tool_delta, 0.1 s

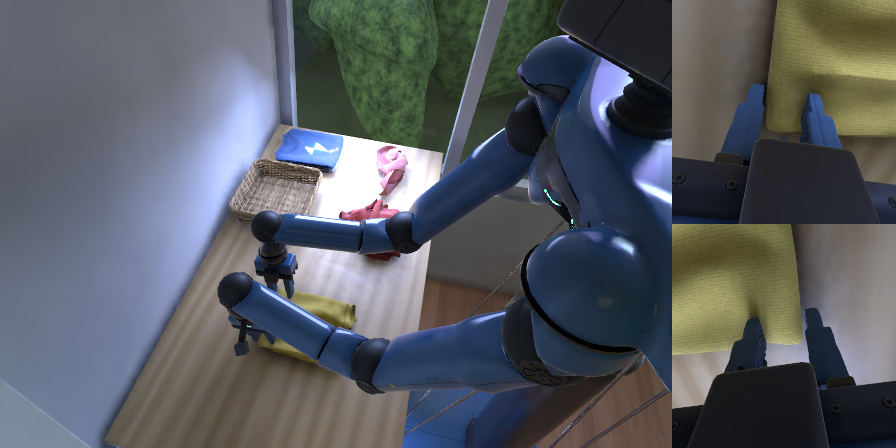R -112 1007 650, 10 99 -14, -96 13 24, 36. L -146 1008 522, 16 99 7, 96 -14 -25, 34. Base. Camera 1036, 2 75 66, 100 -3 0

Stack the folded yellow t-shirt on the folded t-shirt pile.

R499500504501499500500 L500500503
